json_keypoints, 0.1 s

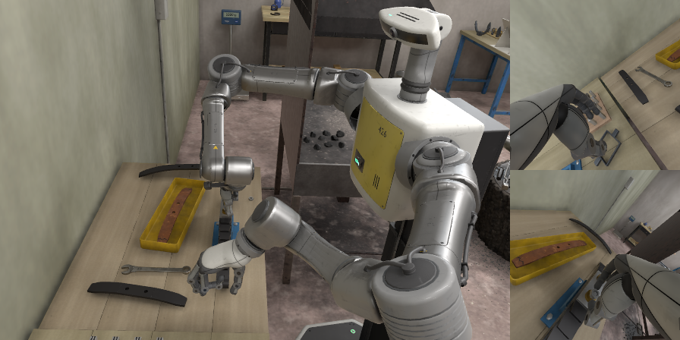R 467 -201 150, -1 1 -100, 1 -100 -1, 12, tips 16 31 122, 18 71 124, 7 47 80, -11 44 71. L 542 196 233, 0 0 -100, -98 18 0, 50, tips 13 -17 134, 26 -84 135, 7 -84 135, -11 -44 72. Base. Camera 624 850 939, -19 -83 -52, -98 19 5
{"right": {"points": [468.3, -201.3, 269.6, 467.4, -184.5, 149.7, 467.6, -216.5, 149.5], "thumb": [16.4, 30.9, 122.5], "index": [17.7, 71.3, 124.0], "middle": [6.6, 47.0, 80.0], "ring": [-10.8, 43.6, 71.1]}, "left": {"points": [542.0, 195.9, 353.2, 507.3, 202.1, 233.2, 576.6, 189.5, 233.2], "thumb": [13.1, -17.3, 133.7], "index": [26.0, -83.8, 135.4], "middle": [7.4, -84.1, 135.4], "ring": [-10.8, -43.8, 71.6]}, "base": [0.0, 0.0, 0.000]}

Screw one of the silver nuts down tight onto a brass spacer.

{"right": {"points": [467.7, -202.1, 270.6, 459.7, -188.3, 150.6, 476.1, -215.7, 150.6], "thumb": [16.2, 30.4, 121.6], "index": [18.4, 71.1, 123.1], "middle": [6.4, 47.0, 79.9], "ring": [-10.8, 43.8, 71.0]}, "left": {"points": [541.7, 195.7, 353.2, 507.0, 202.1, 233.2, 576.4, 189.5, 233.1], "thumb": [12.5, -16.6, 133.8], "index": [26.2, -84.4, 135.4], "middle": [7.2, -84.8, 135.4], "ring": [-10.8, -43.8, 71.5]}, "base": [0.0, -0.1, 0.000]}
